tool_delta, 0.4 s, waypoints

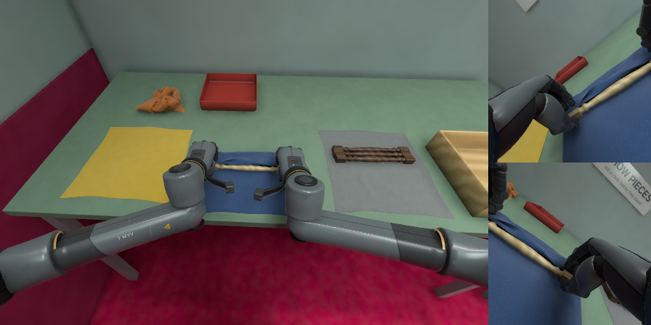R 109 508 426, 1 90 44, 5 -44 90, 23, tips 16 27 123, 25 66 125, 6 67 124, -14 67 121. L -96 507 440, 2 92 39, -3 40 -92, 22, tips 17 -27 124, 25 -66 125, 6 -66 124, -14 -67 121. Base. Head 0 49. Camera 536, 0 75 66, 100 0 0

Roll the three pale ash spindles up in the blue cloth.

R500500494500500500507t501496500i500504500m500503500r500504500 L500500494500500500507t500504500i500496500m500496500r500496500 B500500500 E500500
